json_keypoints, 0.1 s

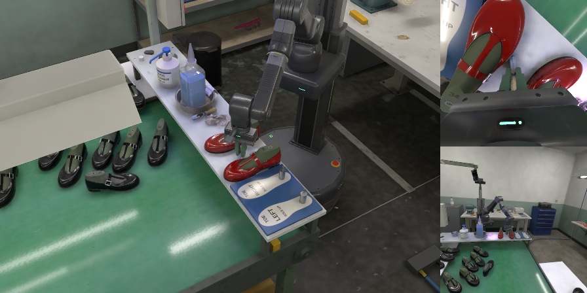R 678 66 31, -4 -1 -100, 20 -98 0, 9. Base. Camera 1737 717 1243, -59 -42 -69, -57 82 -1
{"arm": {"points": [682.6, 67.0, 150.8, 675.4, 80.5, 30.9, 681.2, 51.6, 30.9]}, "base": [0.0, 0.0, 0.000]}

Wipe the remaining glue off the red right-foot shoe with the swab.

{"arm": {"points": [679.4, 70.6, 150.1, 673.2, 79.6, 30.2, 677.2, 60.0, 30.1]}, "base": [-0.1, -0.1, 0.000]}
